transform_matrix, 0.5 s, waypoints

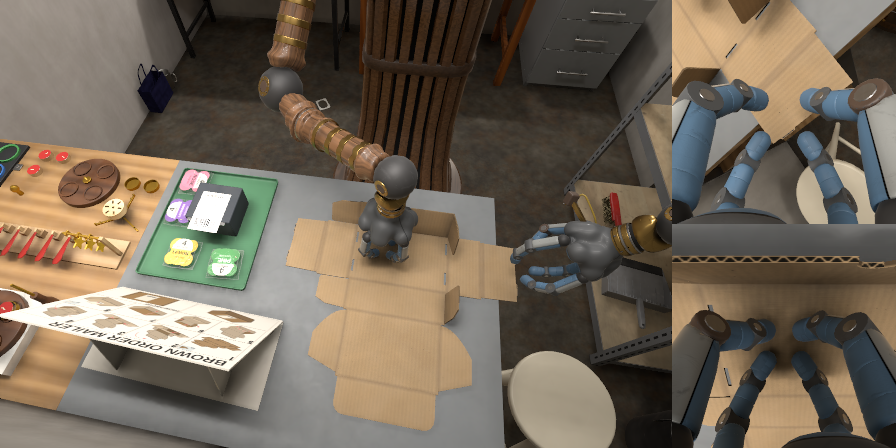R 627 -30 21, 1 0 -100, 71 70 0, 31, tips 0 -25 178, 25 0 179, 0 26 179, -26 0 179. L 649 296 74, 0 -60 -80, -100 1 -1, 50, tips 0 35 179, 35 0 179, 0 -34 179, -35 0 179. Base. Camera 1058 -45 862, -49 -12 -86, -18 98 -4
right matrix: -0.703 0.711 0.005 0.627 0.711 0.703 -0.001 -0.030 -0.004 0.003 -1.000 0.021; gripper: 0.031; thumb: 0.000 -0.025 0.178; index: 0.025 0.000 0.179; middle: 0.000 0.026 0.179; ring: -0.026 0.000 0.179
left matrix: -0.010 -1.000 0.004 0.649 -0.797 0.005 -0.604 0.296 0.604 -0.010 -0.797 0.074; gripper: 0.050; thumb: 0.000 0.035 0.179; index: 0.035 0.000 0.179; middle: 0.000 -0.034 0.179; ring: -0.035 0.000 0.179
base: 0.000 0.000 0.000

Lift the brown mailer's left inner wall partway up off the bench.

right matrix: -0.712 0.702 -0.003 0.627 0.702 0.712 0.000 -0.030 0.002 -0.002 -1.000 0.007; gripper: 0.027; thumb: 0.000 -0.023 0.177; index: 0.021 0.000 0.176; middle: 0.000 0.021 0.176; ring: -0.021 0.000 0.176
left matrix: -0.008 -1.000 -0.004 0.647 -0.796 0.009 -0.605 0.295 0.605 -0.002 -0.796 0.072; gripper: 0.051; middle: 0.000 -0.035 0.179
